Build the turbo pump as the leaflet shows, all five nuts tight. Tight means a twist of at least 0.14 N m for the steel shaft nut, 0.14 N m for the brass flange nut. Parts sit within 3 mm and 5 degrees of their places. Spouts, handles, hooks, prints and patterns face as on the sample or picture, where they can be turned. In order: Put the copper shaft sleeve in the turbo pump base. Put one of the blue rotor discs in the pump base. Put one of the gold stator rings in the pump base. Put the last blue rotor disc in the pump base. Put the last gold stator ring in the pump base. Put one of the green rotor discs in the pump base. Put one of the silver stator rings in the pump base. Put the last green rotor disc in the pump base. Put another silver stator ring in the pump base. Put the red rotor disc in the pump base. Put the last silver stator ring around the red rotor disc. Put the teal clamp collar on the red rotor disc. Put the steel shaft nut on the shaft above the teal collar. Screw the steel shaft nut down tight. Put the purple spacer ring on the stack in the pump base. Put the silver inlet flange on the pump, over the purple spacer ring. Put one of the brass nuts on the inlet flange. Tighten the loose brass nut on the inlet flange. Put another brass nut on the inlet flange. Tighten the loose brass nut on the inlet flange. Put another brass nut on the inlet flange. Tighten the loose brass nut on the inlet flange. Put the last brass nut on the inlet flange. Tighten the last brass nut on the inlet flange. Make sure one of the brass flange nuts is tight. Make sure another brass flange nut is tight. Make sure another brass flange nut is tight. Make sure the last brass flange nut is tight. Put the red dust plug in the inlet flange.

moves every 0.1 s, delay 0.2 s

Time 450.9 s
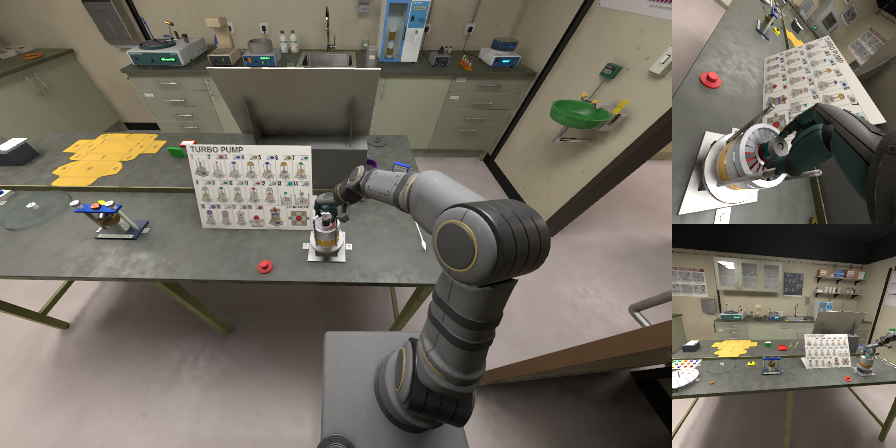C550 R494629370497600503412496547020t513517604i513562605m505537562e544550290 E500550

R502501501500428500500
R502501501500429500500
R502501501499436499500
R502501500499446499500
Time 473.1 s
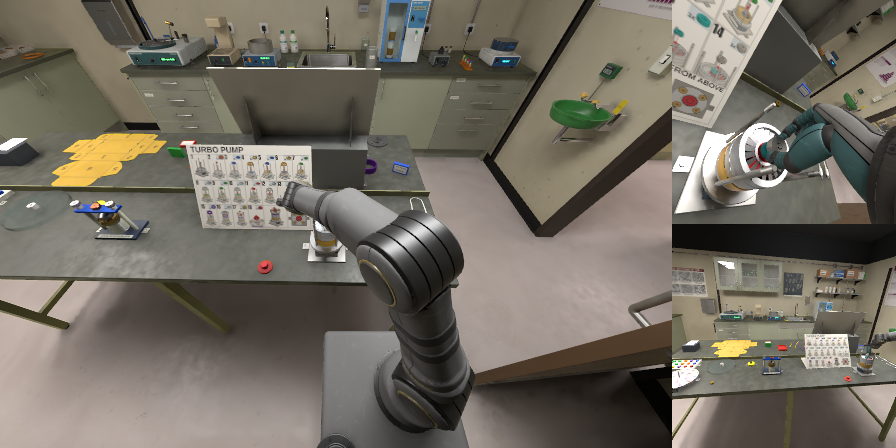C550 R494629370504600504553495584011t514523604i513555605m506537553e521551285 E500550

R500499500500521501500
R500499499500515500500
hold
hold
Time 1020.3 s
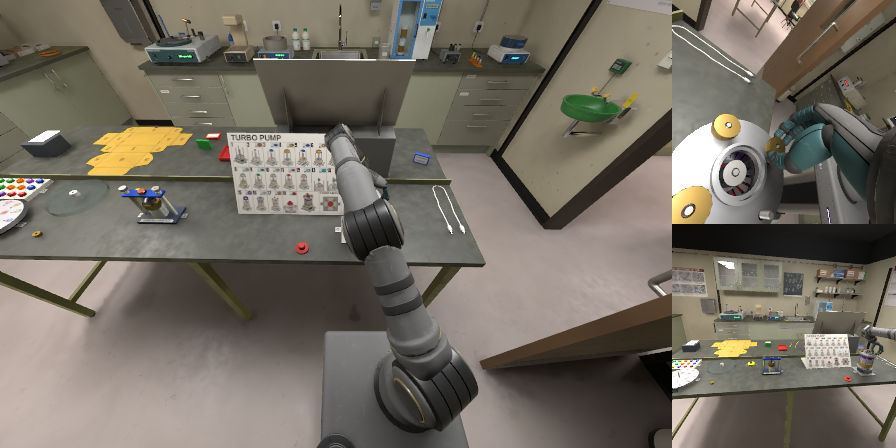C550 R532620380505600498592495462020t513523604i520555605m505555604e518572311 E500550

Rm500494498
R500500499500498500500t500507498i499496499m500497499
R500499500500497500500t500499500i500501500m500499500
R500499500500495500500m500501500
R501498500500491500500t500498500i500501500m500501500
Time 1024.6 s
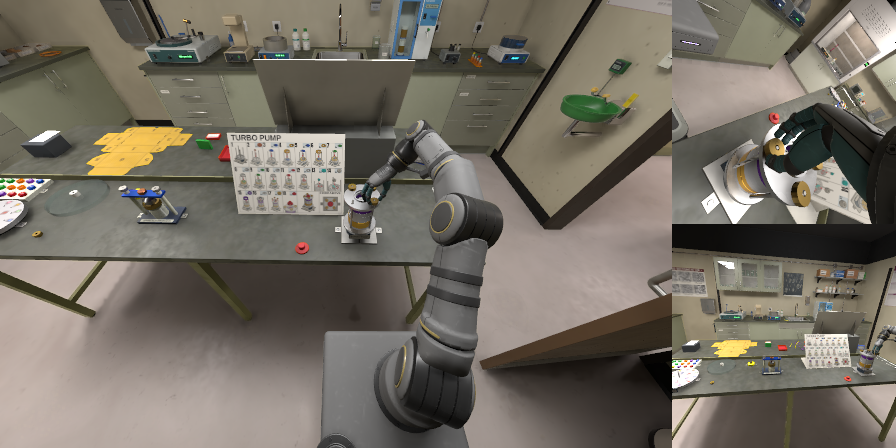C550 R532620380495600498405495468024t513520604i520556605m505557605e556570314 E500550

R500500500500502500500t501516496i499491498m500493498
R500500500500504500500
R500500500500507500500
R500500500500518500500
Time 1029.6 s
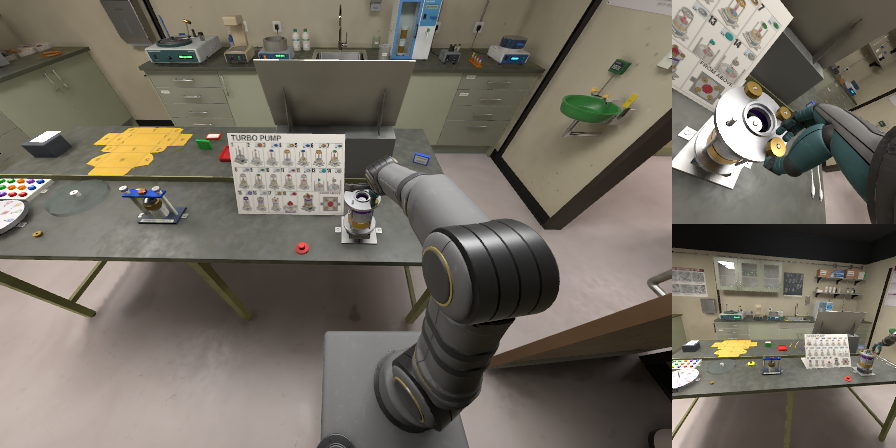C550 R532620380501600504518496598034t513516604i520563606m506563605e537546279 E500550

R502499502500457500500
R501499502500449501500e522507520
R499499502500440501500
R500498502501432502500
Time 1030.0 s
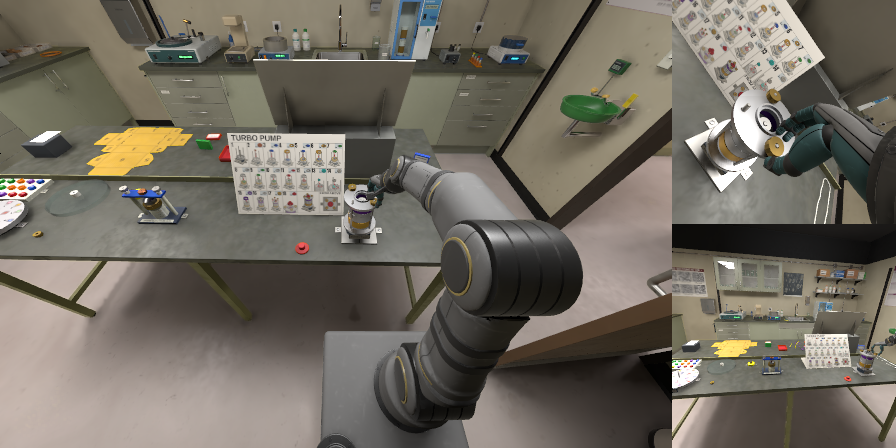C550 R532620380500600504471496596033t513516604i520562606m506563605e542546280 E500550

R500498502501428502500
R501499501500427502500
R502500500500428501500
R502502500500435501500
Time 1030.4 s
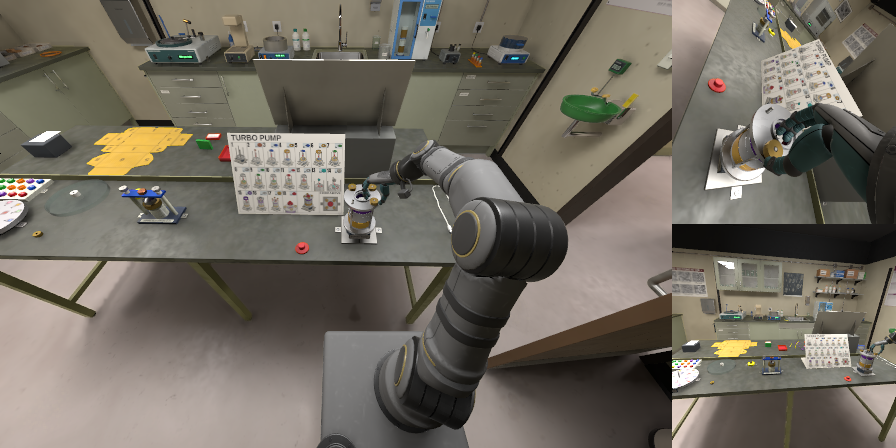C550 R532619380496600503414495550033t513516604i520562606m506563605e550551292 E500550

R502504500500444500500
R501504500499462500500
R501503499499479500500
hold
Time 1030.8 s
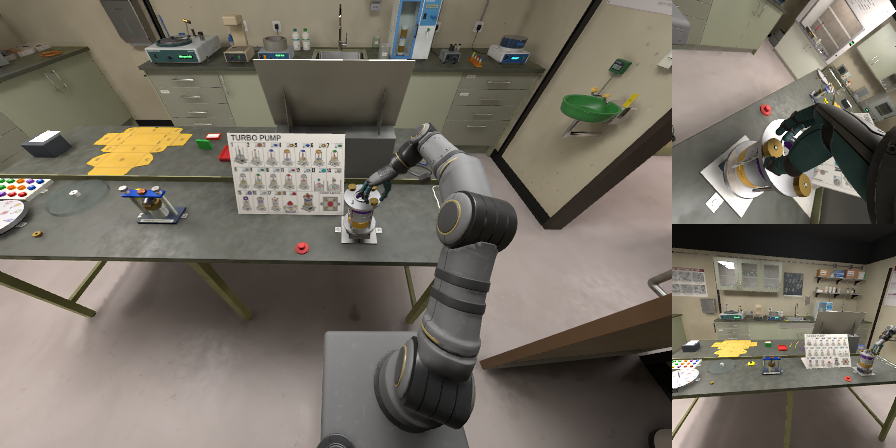C550 R532619380495600499402495480033t513516604i520562606m506563605e556565310 E500550

R500500499
R500499500
hold
hold
Rt500504500i500494500m500496500
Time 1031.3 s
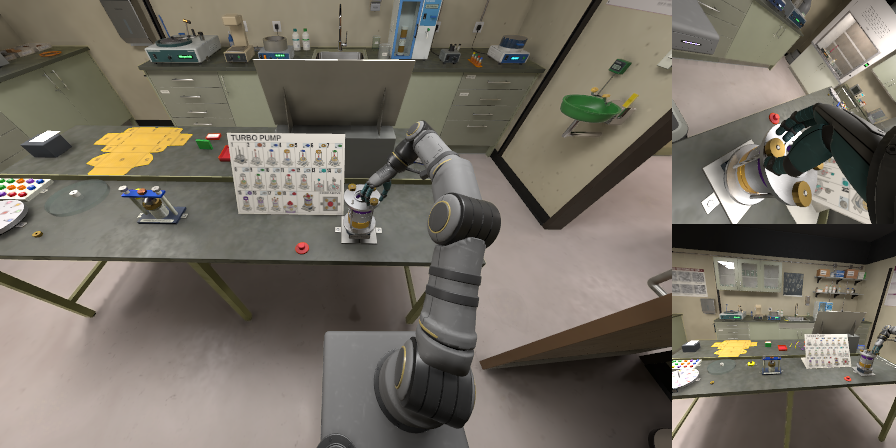C550 R532620380495600498405495468033t513516604i520562606m506563605e555570315 E500550

Rt500505500m500495500
Ri500495500
Rt500504500m500496500
Rt500502500i499498500m500499500
Rt501508498i499495499m500497499
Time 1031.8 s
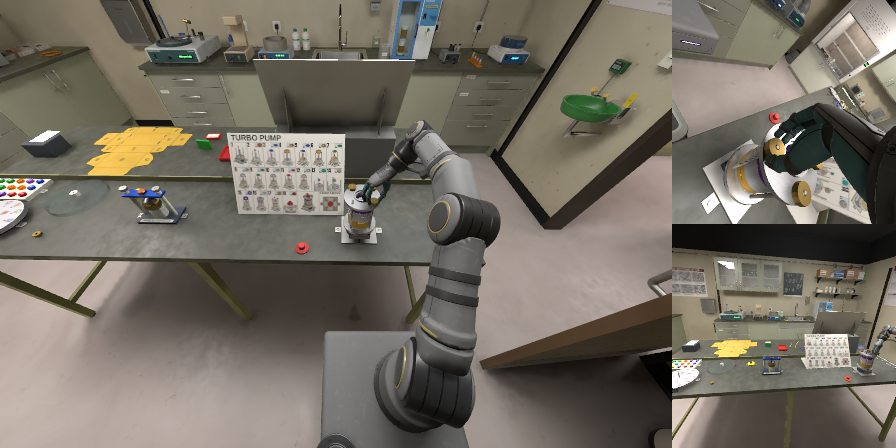C550 R532620380495600498405495468025t513520604i520557606m506558605e555571315 E500550

Rt501510497i499494498
Rt500506498i500497498m500499499
Rt500509498i499494498m500496499
R500499500500501500500t501511498i499493499
R500499500500503500500t501512498m499495499
R500499500500506500500t501513497i499493498
R500500500500512500500t501512497i499493498
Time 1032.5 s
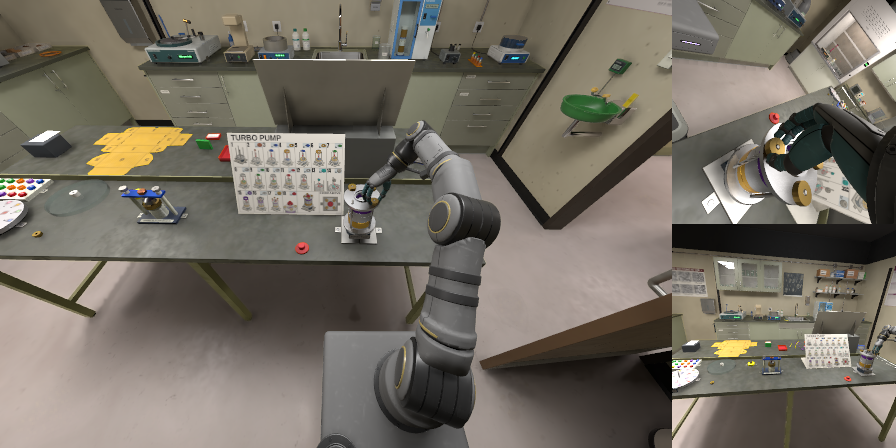C550 R532620380495600498405495469021t513522604i520555605m506555604e555570314 E500550

R500500500500523500500t501509498i499494498m500498499
R500500500500536500500t501508498i500495499
R500500499500549500500t501507499i500496499m500499500
R500500499500559500500
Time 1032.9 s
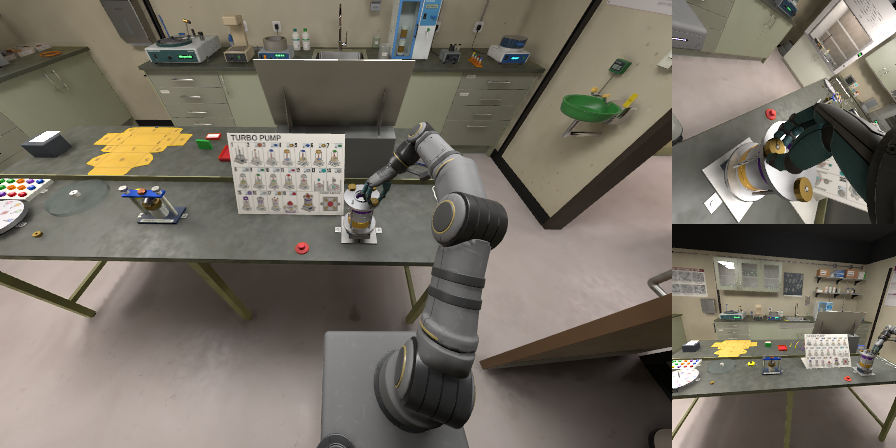C550 R532620380495600498402495480020t512522604i520554605m505555605e556567312 E500550

R500500499500564500500t501507499i499496499m500499500
R500500499500567499500i499497499
R500500499500567499500t502505499m501500500
R500500499500564499500t503504499i499498500
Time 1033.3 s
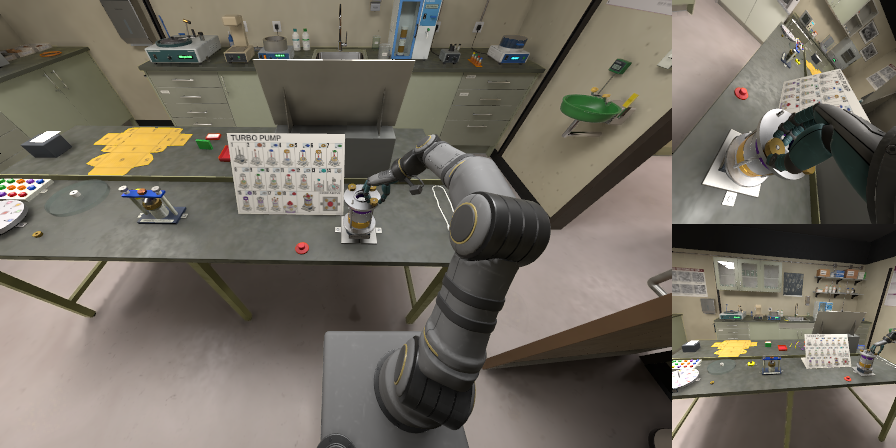C550 R532620380495600501408495540021t511521605i521554605m505555605e553554297 E500550

R500500499501556500500
R500500500501548500500t503504499i499496499m500498499
R500501500501542500500t503505499i499494498m499497499
R499501500500540500500t502505499
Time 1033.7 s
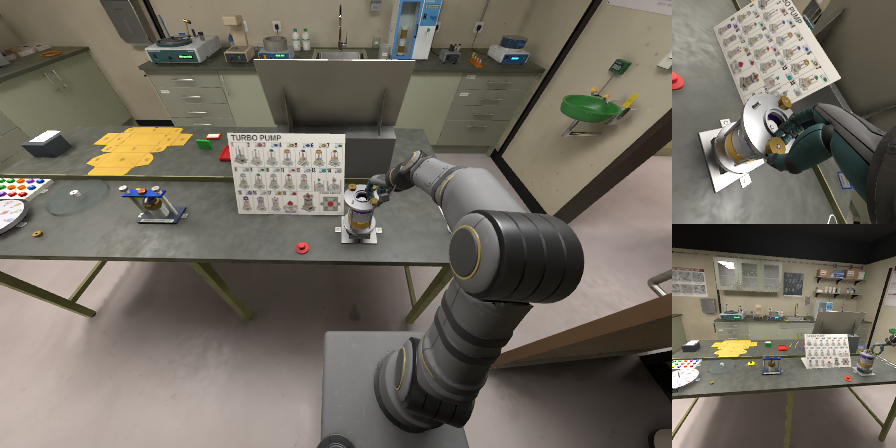C550 R532620380498600503459496591021t512522604i520556606m506557605e545547283 E500550

R499500500500539500500t502508498i499492498m500495498
R499500500500540499500t503513496i498490497m500493497
R500500501500541499500t503515496i498489497m500492497
R500500501501542498500i498488497
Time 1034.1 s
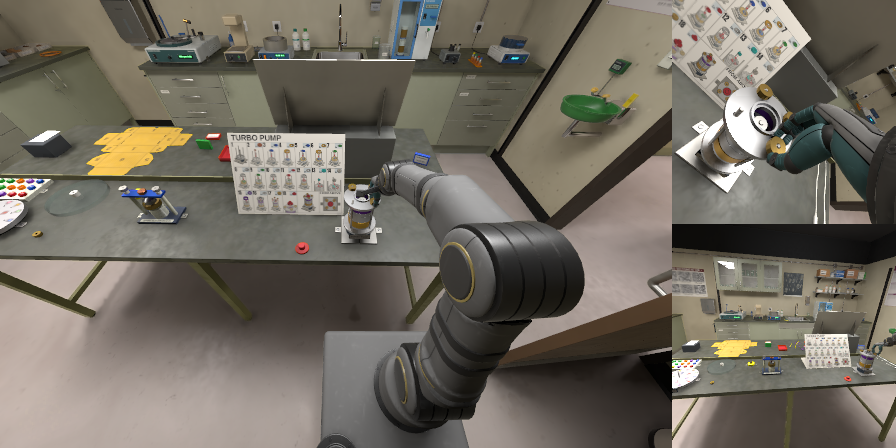C550 R532620380499600504505496600021t512523604i520556606m505556605e541546279 E500550

R500499501501534498500
hold
Rt503512497i499491497m500494498
Rt503510498i499492498m500496499
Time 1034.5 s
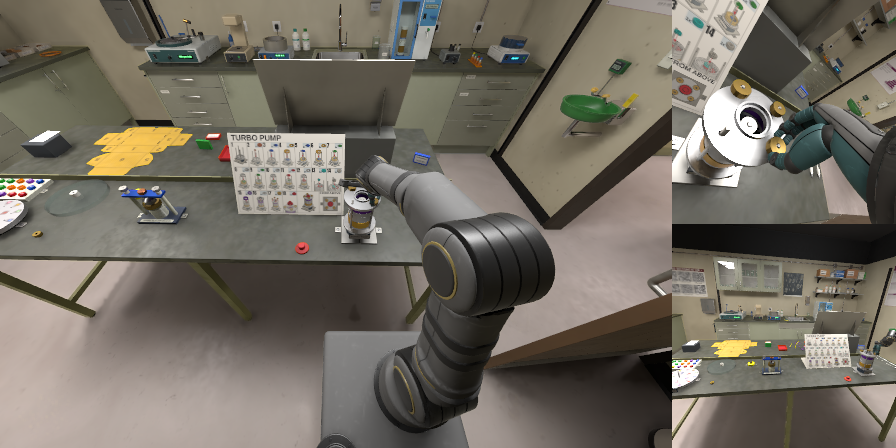C550 R532620380501600505548495588019t512524604i520555606m505556604e537547282 E500550

Rt503507498i499493498m500497499
Rt503506498i499494498
R500500500500504500500t503504499i499495498m500498499
R500500500500515500500t503505499i499494498
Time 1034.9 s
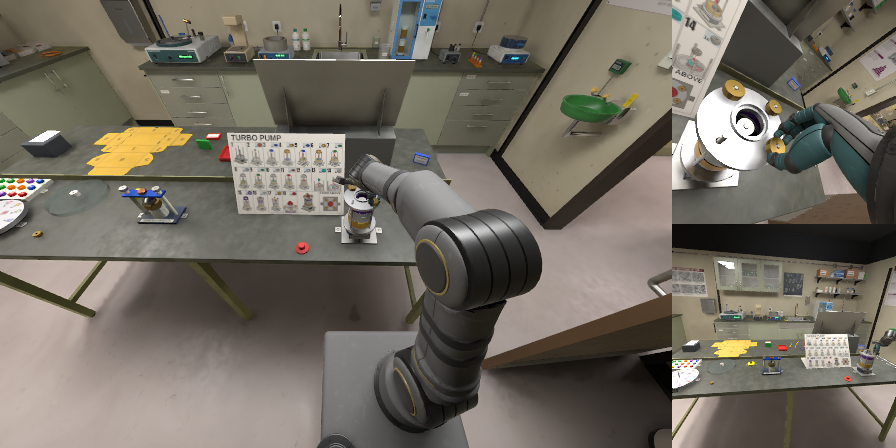C550 R532620380503600505554495584020t512523604i521555606m505556605e536547283 E500550

R500500500500529500500t503510498i498492498m500496499e485507516
R500500501500543500500t503516496i498489497m500493498
R500499501500551500500
R500500501500550500500
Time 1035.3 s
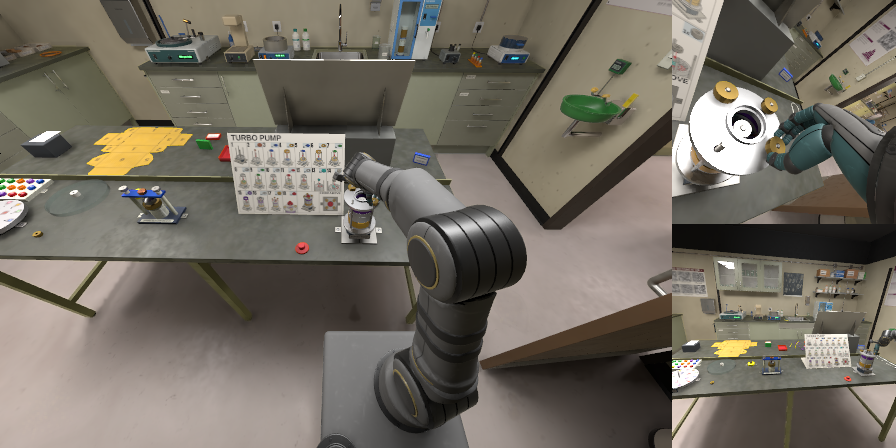C550 R532620380503600504569495572020t513523604i520555605m505556605e535548285 E500550

R500500500500542500500t503513497i498491498
R500500500500526499500t504511497i498492498m500496498
R500500500500513499500t504508498i498493498m500497499
Rt504505499i499494498m500498499
